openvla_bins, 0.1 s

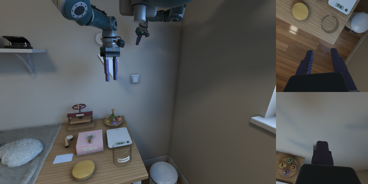R -6 -410 1091, -27 47 84, 91 -16 38, 0. L -125 -65 610, -1 95 30, 66 -22 72, 34. Camera 647, 2 -95 -30

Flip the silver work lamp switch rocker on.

127 118 136 134 132 135 0 128 128 128 128 129 128 108
